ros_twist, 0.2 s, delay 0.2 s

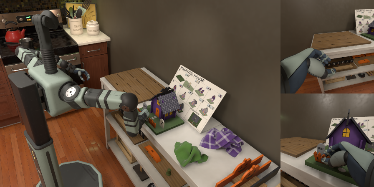R 460 -302 51, 37 74 -57, 92 -20 34, 1, tips 13 35 104, 19 49 105, 4 50 104, -10 55 102. L 403 271 81, 0 -71 -70, -100 0 0, 26, tips 13 -20 104, 18 -58 105, 4 -59 105, -10 -59 102. Base. Camera -355 -1117 943, 59 60 -54, 72 -69 3

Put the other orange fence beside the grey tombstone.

right_twist: {linear: {x: 0.024, y: -0.010, z: 0.003}, angular: {x: 0.05, y: 0.51, z: -0.02}}
right_gripper: {position: 0.000}
right_thumb: {thumb_x: 0.000, thumb_y: 0.000, thumb_z: 0.000}
right_index: {index_x: 0.000, index_y: 0.000, index_z: 0.000}
right_middle: {middle_x: 0.000, middle_y: 0.000, middle_z: 0.000}
right_ring: {ring_x: 0.000, ring_y: 0.000, ring_z: 0.000}
left_twist: {linear: {x: 0.000, y: 0.000, z: 0.000}, angular: {x: 0.00, y: 0.00, z: 0.00}}
left_gripper: {position: 0.026}
left_thumb: {thumb_x: 0.000, thumb_y: 0.000, thumb_z: 0.000}
left_index: {index_x: 0.000, index_y: 0.000, index_z: 0.000}
left_middle: {middle_x: 0.000, middle_y: 0.000, middle_z: 0.000}
left_ring: {ring_x: 0.000, ring_y: 0.000, ring_z: 0.000}
cmd_vel: {linear: {x: 0.000, y: 0.000}, angular: {z: 0.00}}
